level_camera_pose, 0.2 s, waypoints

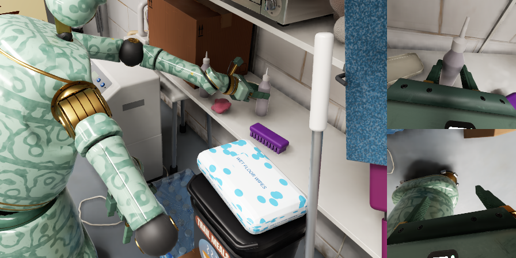R -203 947 820, -18 98 -11, 52 0 -85, 110. L 262 713 1230, 91 34 26, 27 0 -96, 43. Camera 1414, 1 58 81, 100 -2 0
R449737455482598489552500415110 L565678558591534526527500404043

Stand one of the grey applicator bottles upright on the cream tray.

L565676557591533526527500404041
